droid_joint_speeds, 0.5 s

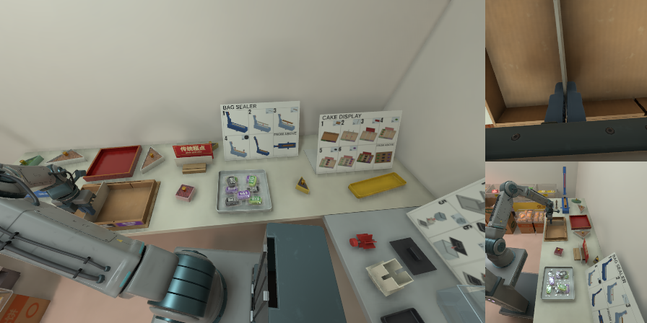R joints 6 50 -30 89 31 49 33, 577 -249 50, 0 0 -100, -99 -17 0, 2. Torso joints 530. Base. Head -86 46. Camera -71 70 723, 5 -70 -72, -100 -7 0

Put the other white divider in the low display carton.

[-0.01, -0.02, -0.01, 0.00, -0.01, 0.03, 0.01, 0.80, 0.000, 0.000, 0.000, 0.000, 0.00, 0.00]
